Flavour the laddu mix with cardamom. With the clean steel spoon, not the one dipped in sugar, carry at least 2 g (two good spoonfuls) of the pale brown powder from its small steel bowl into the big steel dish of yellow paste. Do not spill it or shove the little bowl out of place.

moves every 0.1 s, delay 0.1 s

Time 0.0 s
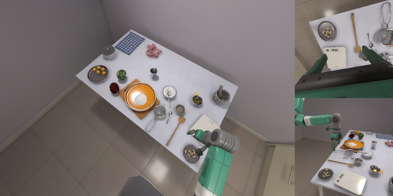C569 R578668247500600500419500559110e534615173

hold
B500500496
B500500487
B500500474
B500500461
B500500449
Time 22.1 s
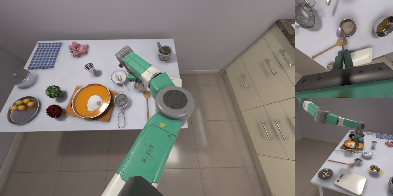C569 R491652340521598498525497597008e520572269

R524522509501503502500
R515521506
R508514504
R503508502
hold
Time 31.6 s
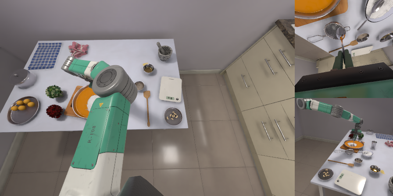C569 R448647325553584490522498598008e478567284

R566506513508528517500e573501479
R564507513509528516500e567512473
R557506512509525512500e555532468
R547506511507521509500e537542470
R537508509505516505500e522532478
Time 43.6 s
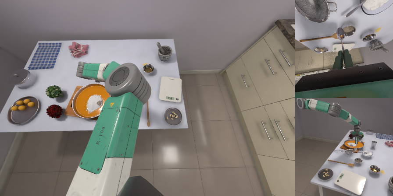C569 R467646336566574515478499598008e488564283

R547503521500501504500
R538507517
R530515514500500501500e510506495
R526521511500500501500e505511497
R518520508e501510498
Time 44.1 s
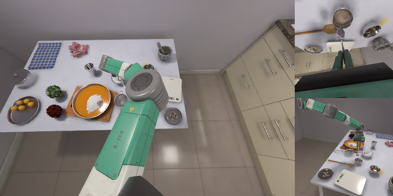C569 R488651346562577514480499598008e502565280

R510515504
R503508502
hold
hold
hold
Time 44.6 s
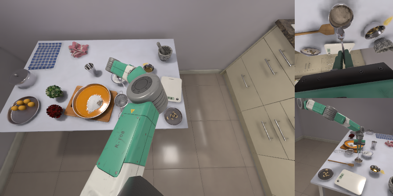C569 R492656347562577514480499598008e502569279

R500505500
R500510500
R499516500
R499519500500500501500
R499519500
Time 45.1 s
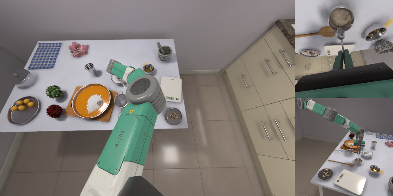C569 R492661347562577514480499598008e501571279

R499516500500500501500
R499513500500501502500
R500511499500501503500
R502507499499501506500e505500499
R503504500499501509500
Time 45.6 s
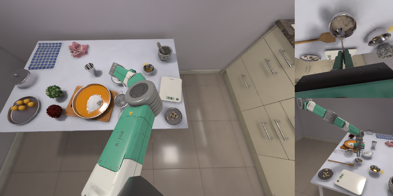C569 R492668347559580513481498598008e499577278

R505502501499502512500
R507504500499502514500
R507505499499501515500
R507505500499501515500
R506505499498502515500
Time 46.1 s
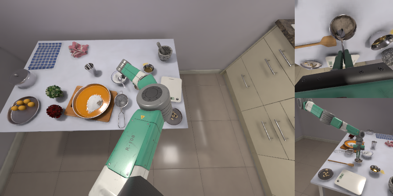C569 R494670347540591510484497599008e508577275

R505506500498503515500
R505507499499503515500
R505507499500503515500
R505507499500503514500
R504508498499503514500
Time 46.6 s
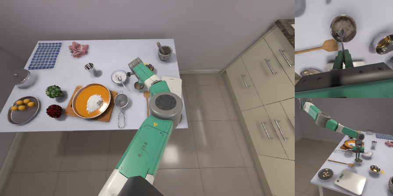C569 R497673347516598507490495599008e516580269

R503508498499503514500e509508491
R502508498500504513500
R500507499500504513500
R499508498500503513500
R500509497501503513500
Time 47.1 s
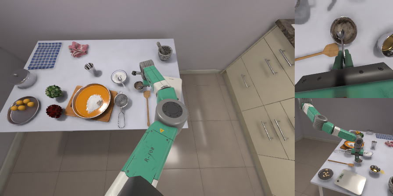C569 R498676346493600505497495600008e520585265

R502507497501504512500
R502505497501504512500
R502503498501505512500
R502502497501505513500
R502502496501506514500
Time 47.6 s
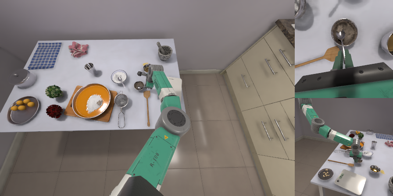C569 R498679345473596508505493600008e522591260

R502502496502507515500
R502502496502507515500
R503502496503507517500
R502501497504507519500
R502501498505507520500
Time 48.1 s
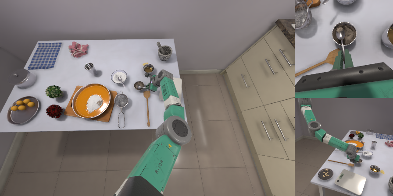C569 R500680343449585516519493598008e525598253

R501499500505507519500
R501497502505507519500
R501496502505506518500
R500496503505504514500
R499497503504503510500
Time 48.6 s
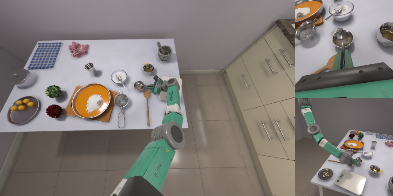C569 R500679343427562529532493594008e521606250

hold
R500499500
hold
hold
hold
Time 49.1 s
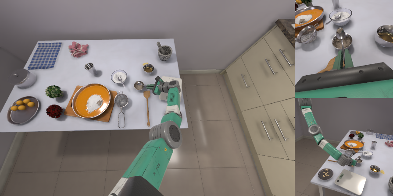C569 R500678344424557532534493594008e519607251

hold
hold
R500499500
R498496500499499499500e505496498
R495491498499498498500e512497491
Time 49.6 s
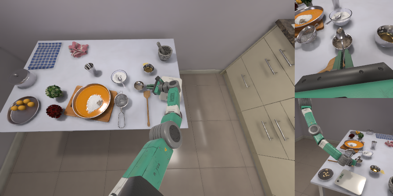C569 R500678344424557532534493594008e519607251

R489483495498497496500e520498482
R483478491498496495500e522498478
R477479488498494494500
R472486487499493494500
R461492483499491494500
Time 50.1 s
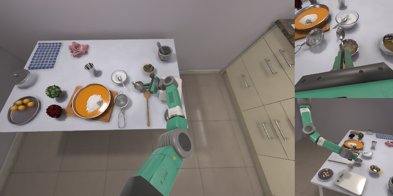C569 R492670340428564525527493596008e528605244

R452494480498489494500
R445494477498488494500e503497500
R442494476499487494500e501495505
R442494476499487493500e498493509
R443494477499488491500e496490515
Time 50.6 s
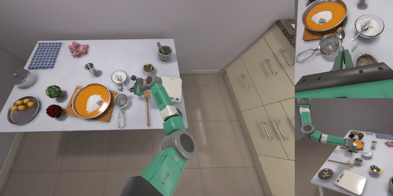C569 R467667329432573510507493599008e530604242

R448493480500489487500e495484521
R453493482501490484500e492479527
R456493484501491479500e486472536
R457494484502492475500e476467544
R462494487503493473500
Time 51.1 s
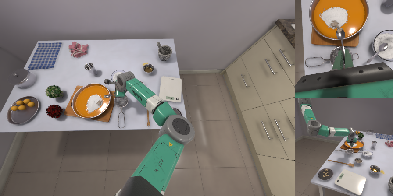C569 R442664319454589500488494599008e526595254

R467493489504495473500
R473491493504497472500
R477489495504498471500
R477487496505498469500e434471536
R476488495506498467500e422473531
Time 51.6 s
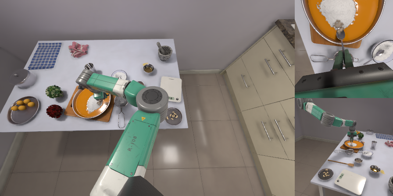C569 R428660315502600505478495597008e506580275

R474489495506498465500
R473489495506499465500
R472491494507500465500
R473493494507500466500
R475497494505500469500
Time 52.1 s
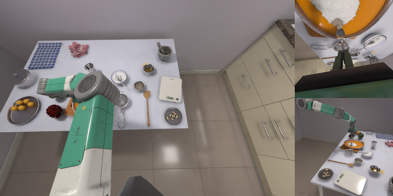C569 R414654313557581517474498597008e463573283

R479499495504500474500
R485501496503500481500
R493501498502500488500
R498502499501500494500
hold
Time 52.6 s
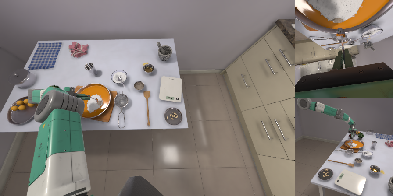C569 R406653311581555521474501597008e431580271

hold
hold
R500500500
hold
hold
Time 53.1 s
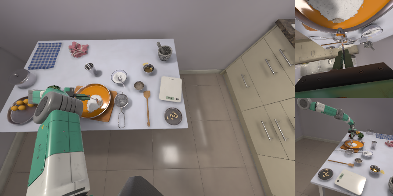C569 R406654311581555521474501597008e430581270

hold
hold
R504498502500501502500
R509495503499502505500e516489513
R518491506498504511500
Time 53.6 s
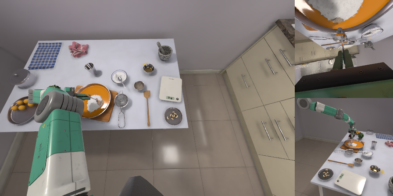C569 R407653311580556520475501597008e431580271

R526487507498507516500
R537485509498511522500
R545485510498514526500
R552491509499517528500e601486511
R554498506500520529500e600494499
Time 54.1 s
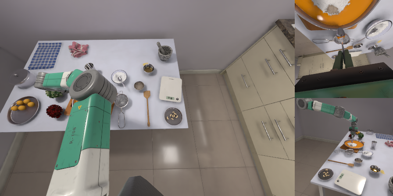C569 R423647315559581507491498600008e461570283

R554505503502523527500e596503487
R551509500503525525500e589522474
R543511498505524522500e575558458
R537510497506523518500e555582446
R531510496506522515500e532582442
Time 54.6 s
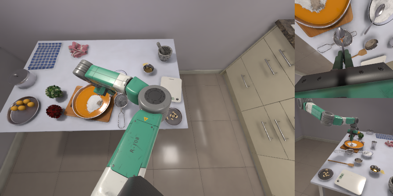C569 R448650316519598497531496595008e507579275

R530510496507523514500e517575439
R534514494510527515500e504578427
R535518491513531516500e490580417
R532521490516533516500e474573412
R527521493518532514500e464559418
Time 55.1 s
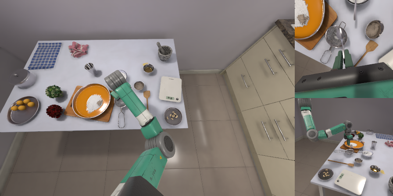C569 R464656313492599512571497570008e515619240

R520519495517525511500
R514517497515519508500
R510516499514515506500e465520452
R507517500515512505500e479511458
R507520501515509505500e498503461
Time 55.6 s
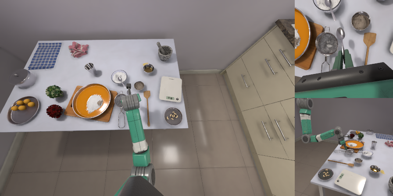C569 R473665311486589543593497537008e497640207

R508532501516506505500e507499459
R507543500516505505500e507497460
R506547498514504505500e504497467
R504542499511503504500e503497478
R503530500507502502500
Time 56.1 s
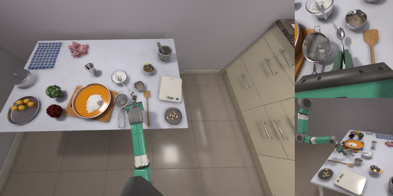C569 R476683312484574566596497527008e497640189

R502519499
R501512500
R501509500
R500505500
R500502500
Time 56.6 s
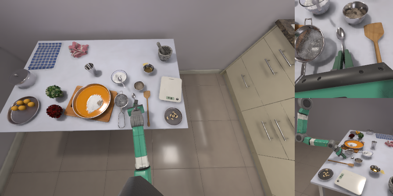C569 R477691312484571569597497526008e497640186

hold
hold
R500501500500500500522
hold
hold
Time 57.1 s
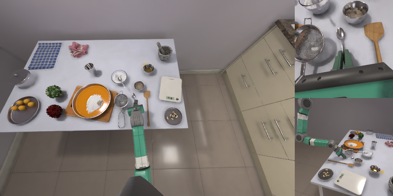C569 R477691312484571569597497526018e497640186

hold
R498499499
R499495497
R501487495
R503478492500500501500e503498490
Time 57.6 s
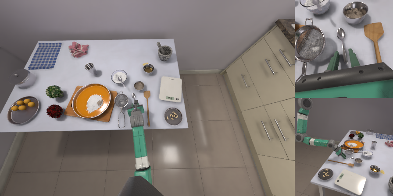C569 R477690311484571569597497526030e498639186

R503470488500500501540e502498486
R503462485500500502540e501497484
R504460485500500502540e502497485
R504464486500500501540e501497488
R503473490499500501529e500498492
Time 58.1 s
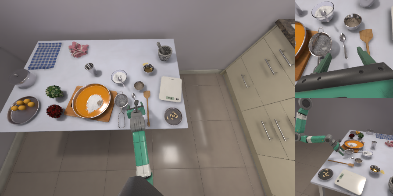C569 R479673305483570569597499525091e499638179

R502482493e500499496
R501490497e500500498
hold
hold
hold
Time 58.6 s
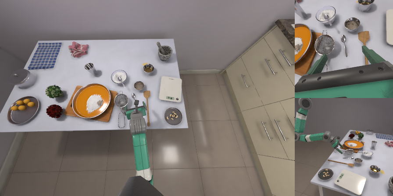C569 R479666302482571568597500525109e499637177

hold
hold
hold
hold
hold
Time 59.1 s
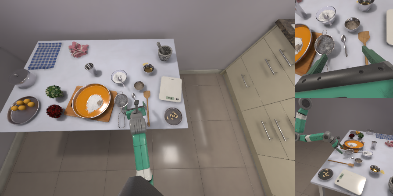C569 R479666302482571568597500525109e499637177

hold
hold
hold
hold
hold
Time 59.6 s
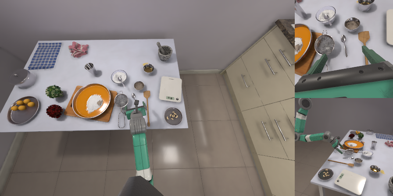C569 R479666302482571568597500525109e499637177

hold
hold
hold
hold
hold
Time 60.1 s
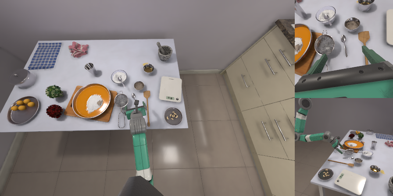C569 R479666302482571568597500525109e499637177

done
